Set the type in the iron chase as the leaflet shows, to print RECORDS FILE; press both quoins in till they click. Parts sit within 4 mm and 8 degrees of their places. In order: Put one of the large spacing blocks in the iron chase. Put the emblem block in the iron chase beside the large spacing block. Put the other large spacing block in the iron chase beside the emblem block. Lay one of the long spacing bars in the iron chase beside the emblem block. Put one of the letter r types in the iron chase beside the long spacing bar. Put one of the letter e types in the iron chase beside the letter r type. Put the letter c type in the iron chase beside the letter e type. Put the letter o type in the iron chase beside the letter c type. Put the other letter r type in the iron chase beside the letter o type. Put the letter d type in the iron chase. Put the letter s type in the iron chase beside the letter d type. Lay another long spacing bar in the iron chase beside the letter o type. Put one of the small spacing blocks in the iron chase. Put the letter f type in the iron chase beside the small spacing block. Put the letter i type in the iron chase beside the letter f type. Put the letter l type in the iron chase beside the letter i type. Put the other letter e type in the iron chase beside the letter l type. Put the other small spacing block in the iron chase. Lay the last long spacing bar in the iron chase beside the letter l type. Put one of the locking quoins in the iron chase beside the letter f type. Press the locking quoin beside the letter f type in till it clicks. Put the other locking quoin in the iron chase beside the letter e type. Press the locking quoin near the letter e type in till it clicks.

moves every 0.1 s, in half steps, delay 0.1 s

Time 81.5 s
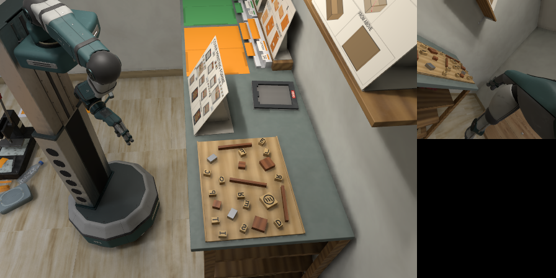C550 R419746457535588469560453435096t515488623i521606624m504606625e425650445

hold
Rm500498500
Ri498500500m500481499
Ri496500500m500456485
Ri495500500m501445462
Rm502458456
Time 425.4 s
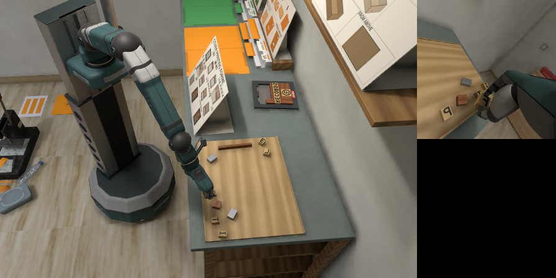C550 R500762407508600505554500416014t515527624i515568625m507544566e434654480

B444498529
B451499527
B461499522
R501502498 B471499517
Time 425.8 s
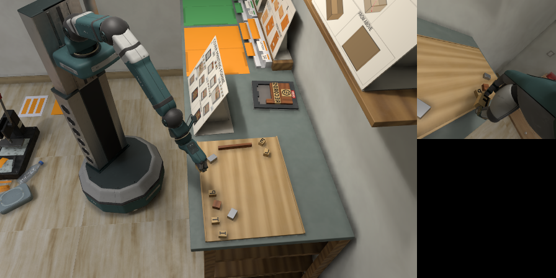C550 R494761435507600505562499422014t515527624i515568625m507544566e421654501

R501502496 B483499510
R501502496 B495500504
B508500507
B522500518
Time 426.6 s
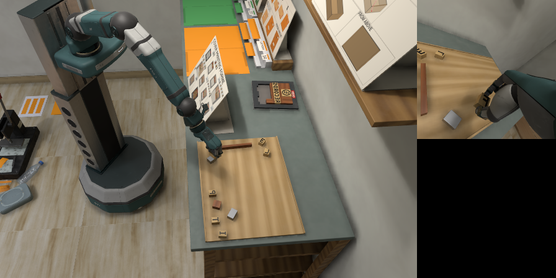C550 R513761450507600506571499429014t515527624i515568625m507544566e433654507

B563503558
B563503556
B559503553
B552502548
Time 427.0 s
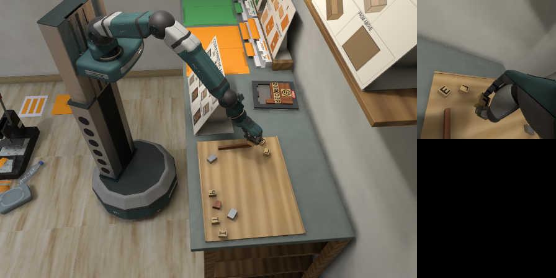C550 R555762468505600507582500442014t515527624i515568625m507544566e466654510

B543502539
B531501529
R497498499 B519501516
R495496496
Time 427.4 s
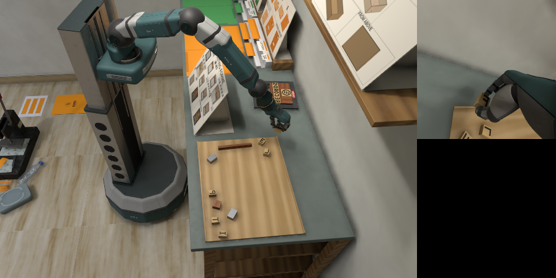C550 R582762485504600508588500453014t515527624i515568625m507544566e489654516

hold
R496498502
hold
R503502501
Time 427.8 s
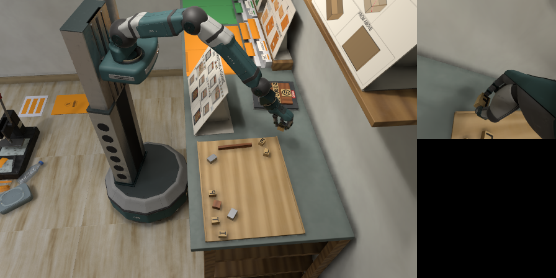C550 R584761486504600508589500453014t515527624i515568625m507544566e491654516

hold
hold
hold
hold
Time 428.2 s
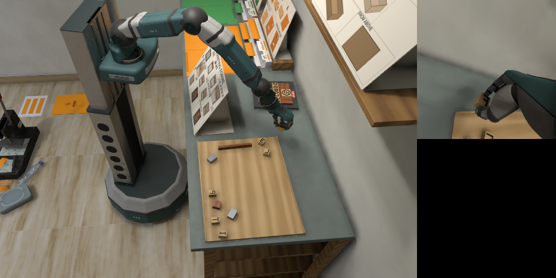C550 R584761485504600508588500453014t515527624i515568625m507544566e491654516

R494508549500492500500t502507499i501493498
R492518598500486500500t502509499i501491498m500501499
R490522619500482500500m500501498
R490520619500482500500m500501498
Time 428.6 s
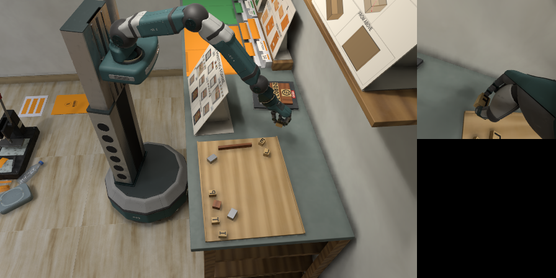C550 R583763496504600508591500458014t516527624i515568625m507544566e491652521

R489520618500482500500t500509498m500500498
R490522619500482500500
R492522623500480500500
R492522623500480500500
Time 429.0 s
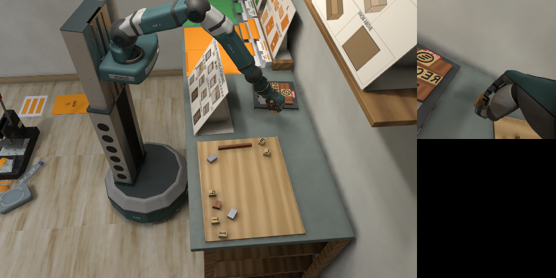C550 R581768520503600508596499471014t516528625i515568625m507545563e493650531

R489520622500480500500
R489520618502480499500
R490528603500484500500
R493532583500486500500
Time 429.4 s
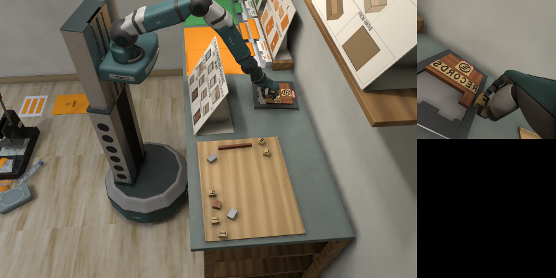C550 R578773546502600508599499486013t516528625i515568625m507544563e495651543

R497522549
hold
hold
R499498503500500500500
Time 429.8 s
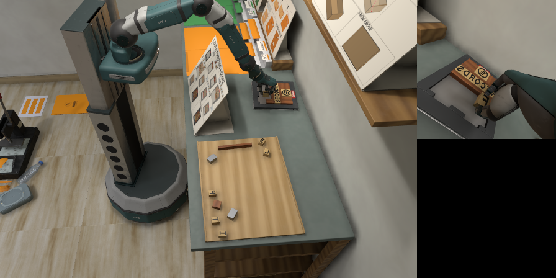C550 R577777557502600509600499493013t516528625i515568625m507544563e496654548

hold
R500500500
hold
hold
R500512500
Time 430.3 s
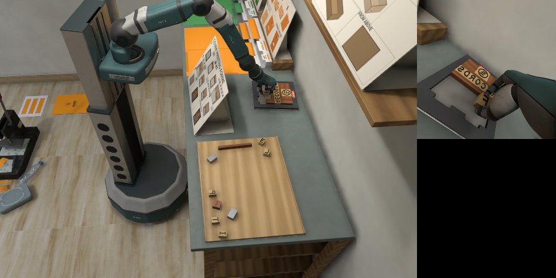C550 R577777557502600509600499493013t516528625i515568625m507544563e496654549

R500524500498498501500
R500528500496496502500
R500528500496496502500
R501520497
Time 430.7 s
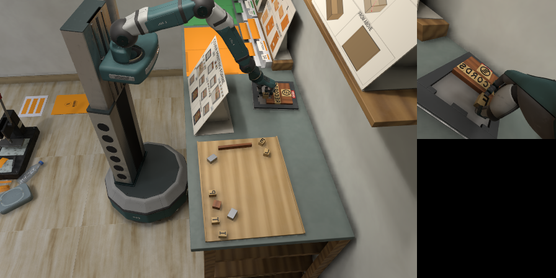C550 R577781557501600508600500494013t516528625i515568625m507544563e497657549

R500512496
R500506496
hold
R501500497498498501500
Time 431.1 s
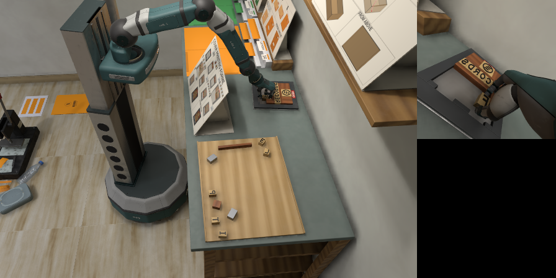C550 R577784556500600507600500495013t516528625i515568625m507544563e498660548

hold
R499500498500500500500t499509498i501491498m500501499
hold
Rt499507498i501493498
Rt500502500i500498500m500499501
